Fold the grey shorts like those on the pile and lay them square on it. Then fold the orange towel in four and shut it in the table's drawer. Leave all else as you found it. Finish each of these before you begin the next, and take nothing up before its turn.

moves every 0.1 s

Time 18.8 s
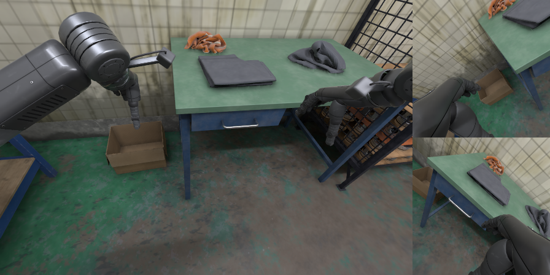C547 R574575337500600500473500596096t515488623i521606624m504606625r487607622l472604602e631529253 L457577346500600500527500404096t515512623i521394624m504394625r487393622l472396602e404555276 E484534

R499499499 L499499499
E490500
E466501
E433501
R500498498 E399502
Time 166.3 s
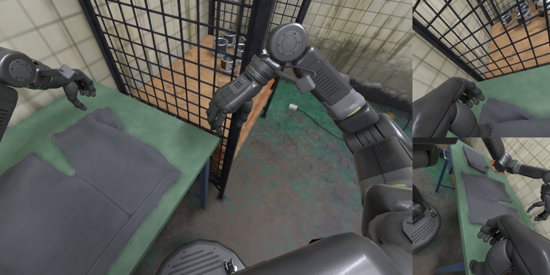C553 R516590330500600500407500462044t515518624i521576625m504576625r487577621l473579609e595579311 L407595360500600508497508400044t515483624i521424625m504424625r487423622l472421609e387582262 E483549

hold
hold
hold
hold
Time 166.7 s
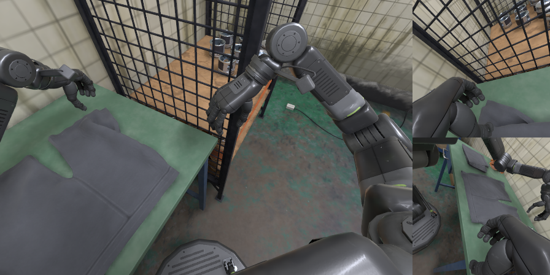C552 R516590330500600500407500462044t515518624i521576625m504576625r487577621l473579609e596579311 L406595360500600508497508400044t515483624i521424625m504424625r487423622l472421609e387582264 E483549

hold
hold
hold
hold
hold
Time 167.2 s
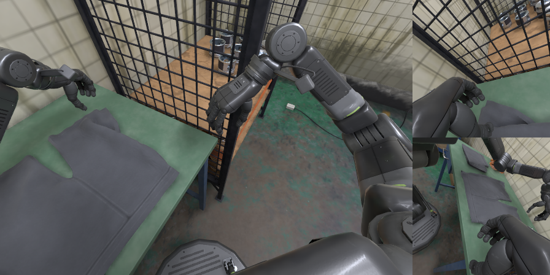C553 R516590330500600500407500462044t515518624i521576625m504576625r487577621l473579609e596579311 L407595360500600508497508400044t515483624i521424625m504424625r487423622l472421609e387582264 E483549

E510498
E535494
E569488
E597484
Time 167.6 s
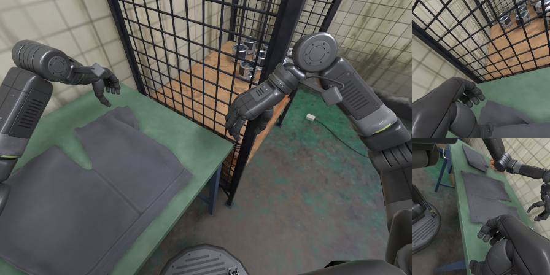C551 R532590326500600500403500478044t515518624i521576625m504576625r487577621l473579609e608579294 L429595373501600508481508402044t515483624i521424625m504424625r487423622l472421609e394583281 E492547

E610482
E601483
E574487
hold
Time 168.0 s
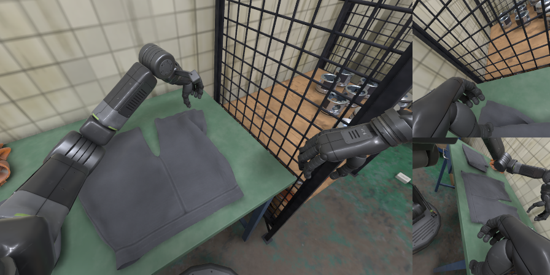C547 R566591304500600500401500517044t515518624i521576625m504576625r487577621l473579609e624581246 L490597388504600507445508417044t515483624i521424625m504424625r487423622l472421609e422584317 E515543

hold
hold
hold
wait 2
R499499499 L500500499
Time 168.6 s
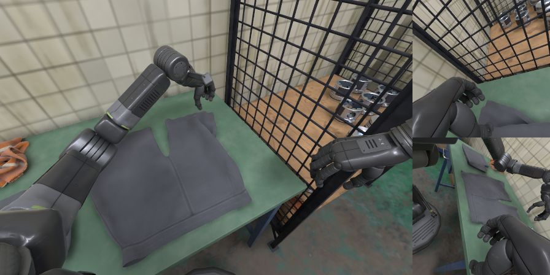C547 R569592302500600500402500521044t515518624i521576625m504576625r487577621l473579609e624581241 L496597388505600507442508419044t515483624i521424625m504424625r487423622l472421609e425584320 E517543

R495498499500499500500 L501503500500501500500
R490497498500498500500 L502507501
R483495497500497500500 L503512503499502501500
R478494497500496500500 L504515505499503501500
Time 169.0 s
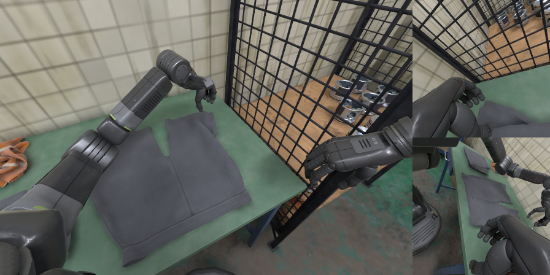C547 R564591301500600500402500518044t515518624i521576625m504576625r487577621l473579609e623581243 L497601390504600506440507420044t515483624i521424625m504424625r487423622l472421609e426585320 E517543

R475494497500495500500 L504517505499504501500
R475494497500496500500 L505518505499504501500
R476494496500496500500 L505518504499504501500
R476493496500496500500 L505518504499504501500
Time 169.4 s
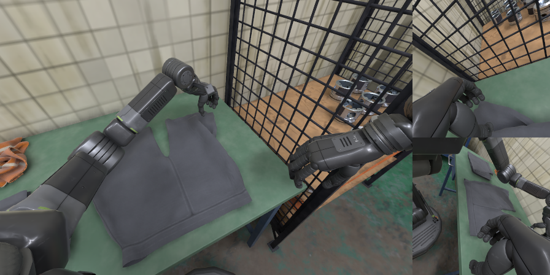C547 R555588300500600500401500512044t515518624i521576625m504576625r487577621l473579609e620581250 L499609392503600504435504424044t515483624i521424625m504424625r487423622l472421609e429587319 E517543

R476494496500495500500 L505518505499504501500
R476494497500495500500 L505518505499504501500
R476494496500495500500 L505517505499503501500
R475494496500496501500 L505518504499503501500
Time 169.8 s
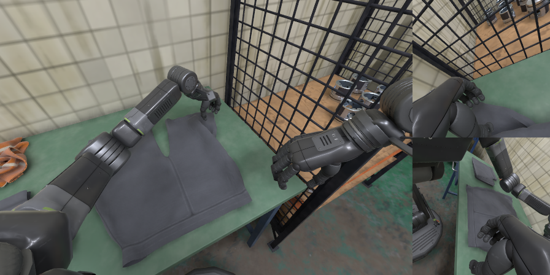C547 R546587299501600500400501506044t515518624i521576625m504576625r487577621l473579609e616581257 L501616394501600502432502427044t515483624i521424625m504424625r487423622l472421609e433588320 E517543

R475493496501496501500 L505518505499503500500
R477494496500496500500 L505518505499504501500
R482495497500496500500 L504513503
R487496498 L503508502500502500500
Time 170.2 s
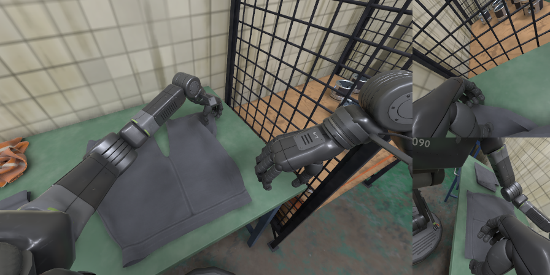C547 R536584298500600500400500499044t515518624i521576625m504576625r487577621l473579609e611581264 L503623396500600500428500430044t515483624i521424625m504424625r487423622l472421609e437589320 E517543

R493497498 L501504500500501500500
hold
R500499499 L500499499
hold
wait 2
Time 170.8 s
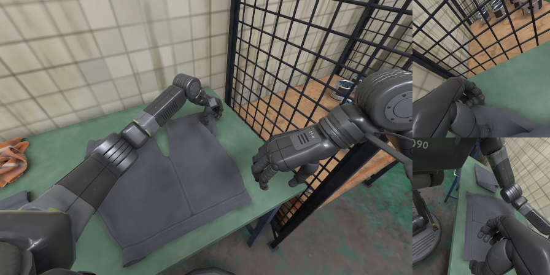C547 R535584298500600500400500499044t515518624i521576625m504576625r487577621l473579609e610581265 L503624396500600500428500431044t515483624i521424625m504424625r487423622l472421609e438589320 E517543

hold
R501499498 L500498499
hold
L500498499
L500498499
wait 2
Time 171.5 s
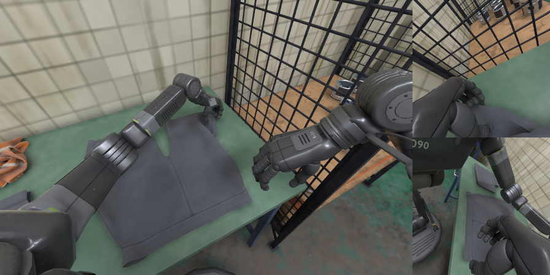C547 R535584298500600500400500499044t515518624i521576625m504576625r487577621l473579609e610581265 L503624396500600500428500431044t515483624i521424625m504424625r487423622l472421609e438589320 E517543

L500499499
L500501499
L500503499
L500503499
L500503499
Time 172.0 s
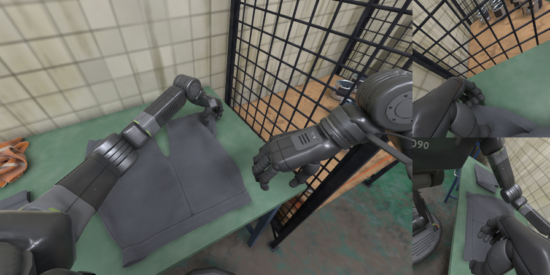C547 R535584298500600500400500499044t515518624i521576625m504576625r487577621l473579609e610581265 L503625396500600500428500431044t515483624i521424625m504424625r487423622l472421609e438589320 E517543

L500503499
L500503499
L500502499
L499503499
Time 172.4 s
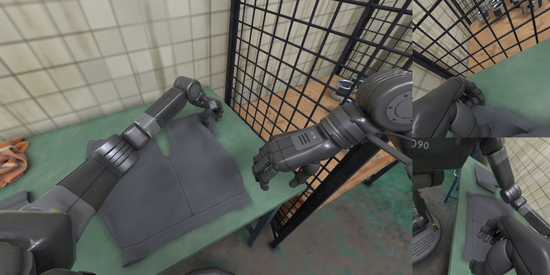C547 R535584298500600500400500499044t515518624i521576625m504576625r487577621l473579609e610581265 L503627396500600500428500431044t515483624i521424625m504424625r487423622l472421609e438590319 E517543

L499503499
L499503499
L500502499
L500503499
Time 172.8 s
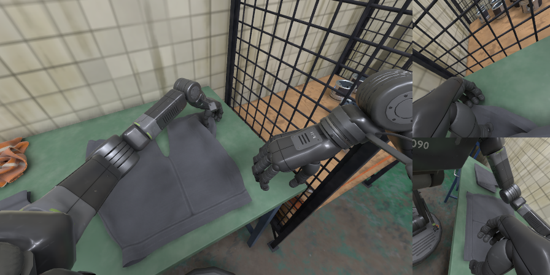C547 R535584298500600500400500499044t515518624i521576625m504576625r487577621l473579609e610581265 L503628396500600500428500431044t515483624i521424625m504424625r487423622l472421609e438590319 E517543

L500503499
L500499499
hold
hold
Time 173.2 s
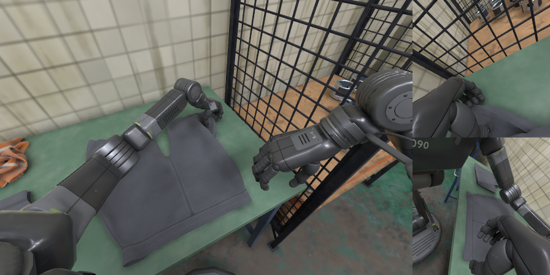C547 R535584298500600500400500499044t515518624i521576625m504576625r487577621l473579609e610581265 L503628396500600500428500431044t515483624i521424625m504424625r487423622l472421609e439590319 E517543

hold
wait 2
Lt500498500i500501500m500501500r500502500l500501500
L499500499t500495500i500504500m500504500r500505500l500504500
hold
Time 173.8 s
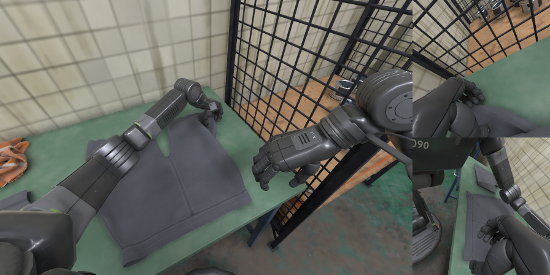C547 R535584298500600500400500499044t515518624i521576625m504576625r487577621l473579609e610581265 L503628396500600500428500431042t515482624i521425625m504425625r487425622l472423609e438590319 E517543

L500501499i500504500m500504500r500505500l500504500
L500502499t500496500i500504500m500504500r500505500l500505500
Li500504500m500504500r500505500
Lt501496500i500504500m500504500r500505500l500505500
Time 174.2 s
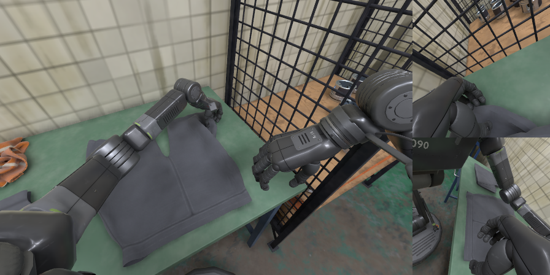C547 R535584298500600500400500499044t515518624i521576625m504576625r487577621l473579609e610581265 L503628396500600500428500431034t514479624i521430625m504430625r487431622l472429609e439590320 E517543

Lt501495500i500504500m500504500r500505500l500505500
Li500504500m500504500r500505500l500505500
Lt500495500i500504500m500504500r500505500l500506500
Lt500495500i500504500m500504500r500506500l500506500
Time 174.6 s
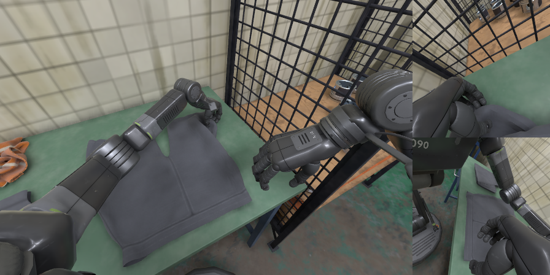C547 R535584298500600500400500499044t515518624i521576625m504576625r487577621l473579609e610581265 L503628396500600500428500431028t515477624i521434625m504434625r487436622l472434609e439590320 E517543

Lt500494500i500504500m500504500r500506500l500506500
Lt500494500i500504500m500504500r500506500l501506500
Lt500494500i500504500m500505500r500506500l501506500
Lt500493500i500505500m500505500r500506500l500506500
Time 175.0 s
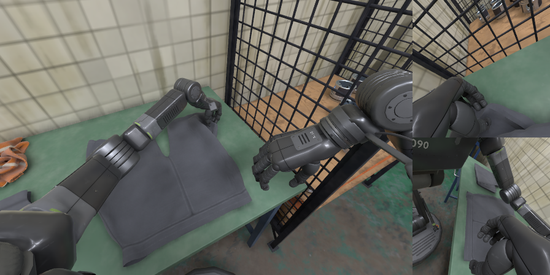C547 R535584298500600500400500499044t515518624i521576625m504576625r487577621l473579609e610581265 L503628396500600500428500431018t515472625i521439625m504439625r487444622l473442609e439590320 E517543

Lt500493499i500505500m500505500r500506500l500506500
Lt501492499i500505500m500505500r501506500l500506500
L500502499t501493500i500505500m500505500r501506500l500505500
Li500506500m500505500
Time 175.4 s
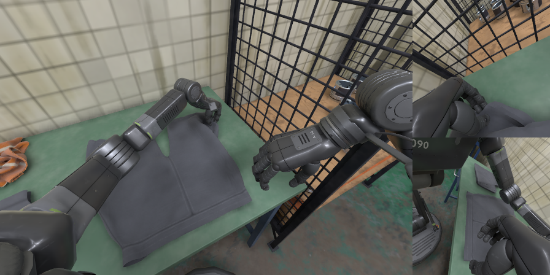C547 R535584298500600500400500499044t515518624i521576625m504576625r487577621l473579609e610581265 L503628396500600500428500431007t514466625i521444626m504445626r488451622l472449610e439590320 E517543

Li500506500m500506500
Lt501499499i500507498m500506499
Li500508498m500506499
Lt502482495i499509497m500504498
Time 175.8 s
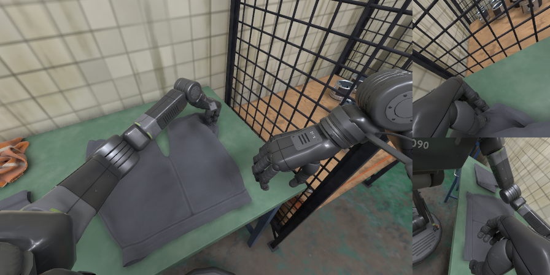C547 R535584298500600500400500499044t515518624i521576625m504576625r487577621l473579609e610581265 L503628397500600500428500431003t514468625i521450625m504450626r488454622l472451610e439590319 E517543

Lt504466488i498514494m501506496
Lt506455478i497521489m501510494
Li497523489m501510494
Lt507458478i498524488
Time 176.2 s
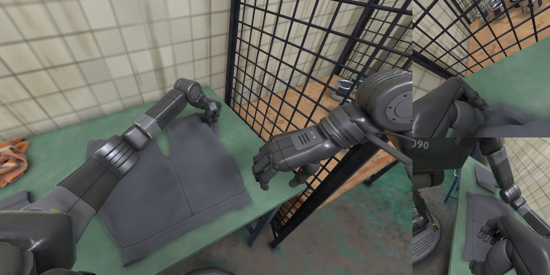C547 R535584298500600500400500499044t515518624i521576625m504576625r487577621l473579609e610581265 L503628396500600500428500431000t514463625i521448626m502450625r488453622l472451610e439590320 E517543

Lm503511494
Li497525488
Lt507458477m503512494
hold
hold
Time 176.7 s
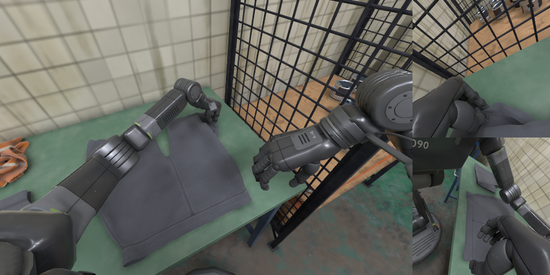C547 R535584298500600500400500499044t515518624i521576625m504576625r487577621l473579609e610581265 L503628397500600500428500431000t514463625i521448626m504449626r488453622l472451610e439590320 E517543

hold
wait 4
L500498499500500500500
L500497499501500499500
L501493500502499498500
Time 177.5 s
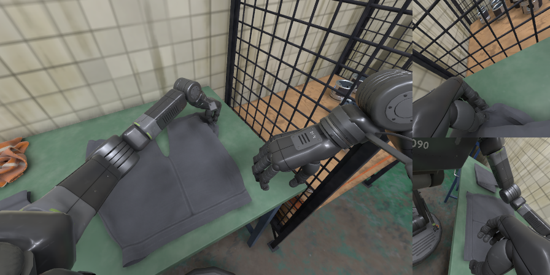C547 R535584298500600500400500499044t515518624i521576625m504576625r487577621l473579609e610581265 L503628396501600501428501431000t514463625i521448626m505449626r488452623l472451610e438590319 E517543

L502489501502498498500r500501499
L504486502503498497500
L505486502503498497500
L507489503504499497500
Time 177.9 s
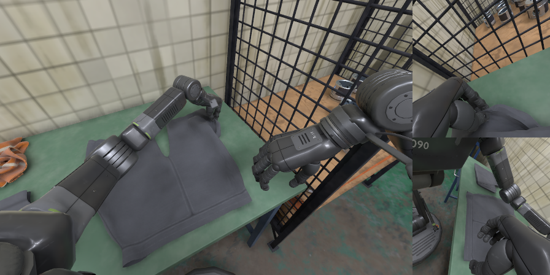C547 R535584298500600500400500499044t515518624i521576625m504576625r487577621l473579609e610581265 L505623397505600505430506429000t514463625i521448626m505449626r487452622l472451610e437590319 E517543

L509491505504499496500
L510494505504498496500
L510496505504498496500
L511497504504499497500
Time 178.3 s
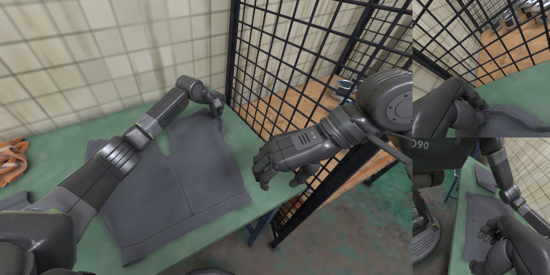C547 R535584298500600500400500499044t515518624i521576625m504576625r487577621l473579609e610581265 L509621400510599510432514428000t514463625i521448626m505449626r487452622l472451610e439591319 E517543

L511497505503499497500
L511497505503499498500
L511498505503499498500
L509499504502499498500
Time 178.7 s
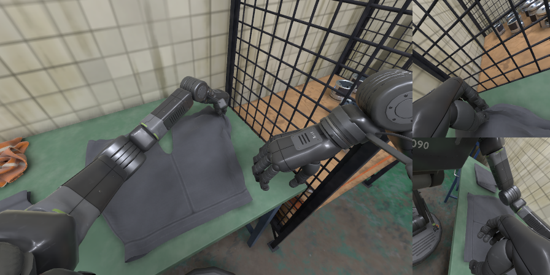C547 R535584298500600500400500499044t515518624i521576625m504576625r487577621l473579609e610581265 L513621402512598514433518428000t514463625i521448626m505449626r487452622l472451610e442591319 E517543

L507498502502499498500
L502498501
hold
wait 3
L499500499
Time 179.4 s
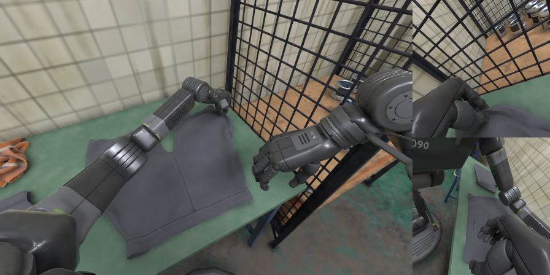C547 R535584298500600500400500499044t515518624i521576625m504576625r487577621l473579609e610581265 L515620403514598515434521428000t514463625i521448626m505449626r487452622l472451610e444591319 E517543

L499502499499500501500
L498504498
L498505498498500501500
L496506498498500501500
